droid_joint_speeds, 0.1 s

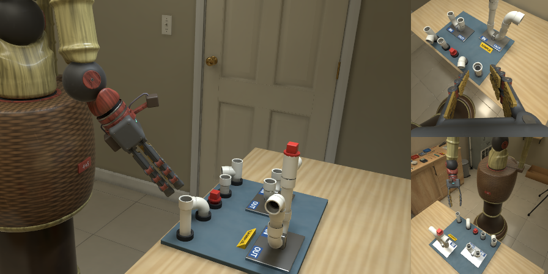R joints 34 11 44 111 93 33 25, 498 -130 178, 50 33 -80, 54 -84 -1, 56. Torso joints 407. Camera 800 -898 585, -26 90 -35, 96 29 4

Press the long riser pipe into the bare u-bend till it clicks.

[-0.25, 0.33, -0.21, -0.16, -0.37, -0.11, 0.32, 0.58, 0.000]
